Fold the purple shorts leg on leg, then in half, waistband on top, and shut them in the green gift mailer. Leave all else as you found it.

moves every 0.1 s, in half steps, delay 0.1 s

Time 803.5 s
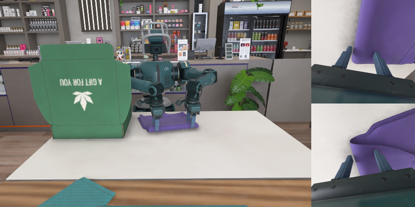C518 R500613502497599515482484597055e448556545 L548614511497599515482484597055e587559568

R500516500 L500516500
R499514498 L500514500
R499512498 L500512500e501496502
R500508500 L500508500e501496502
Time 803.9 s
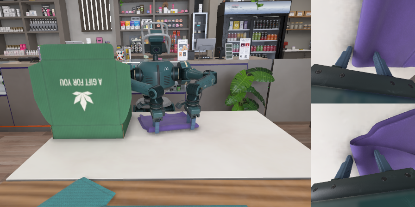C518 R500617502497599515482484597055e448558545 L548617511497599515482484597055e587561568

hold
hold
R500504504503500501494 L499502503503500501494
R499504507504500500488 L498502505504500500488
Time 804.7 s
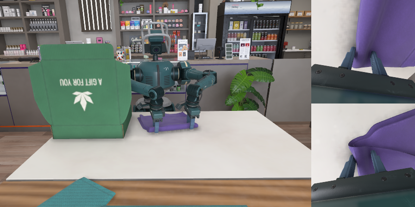C518 R500617503496598518481481596035e449558545 L548618512496598519482481596035e587561568

R499502507507500501500 L499502507507500501500
R499502507505500502493 L499504507507500501491
R497502508505500502500 L499504507504500500500
R497502508504500503492 L499504507504500498492
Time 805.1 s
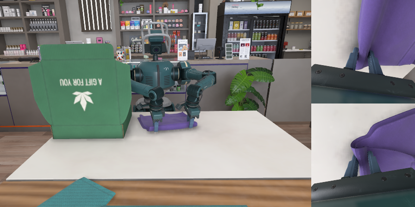C518 R500617504496597523482477596023e450559545 L547617514495597523482476595023e586561567

R499502507503500501500 L499504507
R497502508503500501492 L501504506502498499491
R497502506 L501504506
R498504505
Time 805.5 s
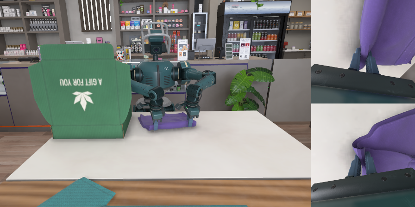C518 R500617506495597525482475595011e449559545 L547617515495597525482474595013e586561567

hold
R498504501 L501506502500500500495
R498504501500500500494
R496504502500500500494
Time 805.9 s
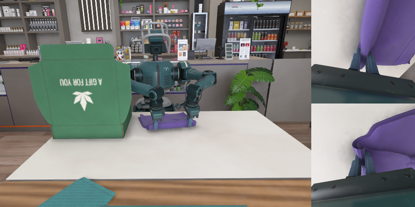C518 R499616507495597525482474595011e449559545 L547617516495597525482474595013e586561567

R496504502500500500495 L502504504
R498504501501500502495
hold
hold
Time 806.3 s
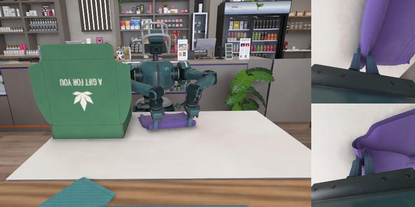C518 R499616507495597525482474595009e448558545 L547617516495597525482475595013e587561568

hold
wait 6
R497496499 L503494501
R497486499 L503482501
R498476501 L503474501
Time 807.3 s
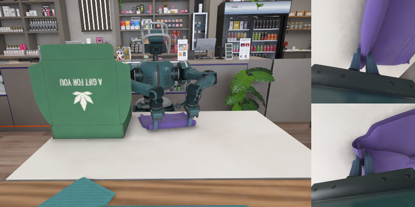C518 R499616507495597525482474595009e449558545 L547616516495597525482474595013e587561568

R499468503 L501468502500500500490
R498462505 L500462504
R497456511 L498456510500500500494
R496452518 L499452519500500500494
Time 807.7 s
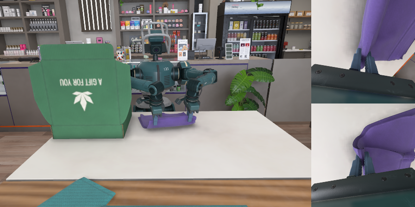C518 R499609508495597525482474595009e448555545 L547609517495597525482474595011e587558568

R494448523 L495448525500500500494e517468511
R493448531 L495448530
R493450533 L494450532
R494454535 L494454535
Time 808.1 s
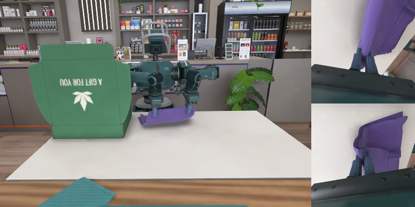C518 R498598513495597525482475595009e443549546 L546598522495597525482475595011e591552570

R493456538 L494456539e516468514
R491460543e470472511 L492458545e520458521
R490462550 L490462550e523466522
R489462556 L489464556e521476518
